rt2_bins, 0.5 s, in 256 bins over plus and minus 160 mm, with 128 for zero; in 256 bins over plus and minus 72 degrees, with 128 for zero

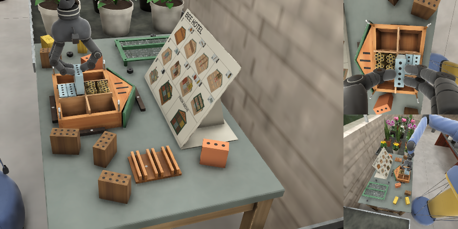R 519 -383 141, 4 -2 -100, -99 15 -4, 16, tips 0 -22 160, 15 17 161, -15 17 161. Base. Camera 282 -1409 754, 40 70 -60, 89 -45 7

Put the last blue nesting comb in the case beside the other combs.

0 126 128 121 128 128 128 252 128 128 128 128 128 128 128 128 128 128 128 128
